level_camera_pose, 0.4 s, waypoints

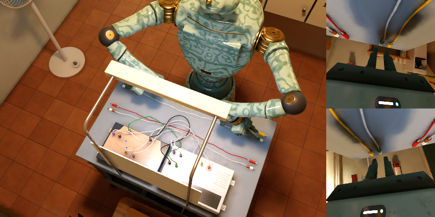R -246 1376 779, -68 67 30, -41 0 -91, 19. L 358 1376 499, 69 66 -31, 42 -1 91, 19. Base. Camera 1429, -5 91 42, 100 5 0
R439844445432567530459500409019 L589844375569566469542499591019 B500500500

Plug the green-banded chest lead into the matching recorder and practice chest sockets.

R433848447432567531458500409019 L595849372569566469542499591019
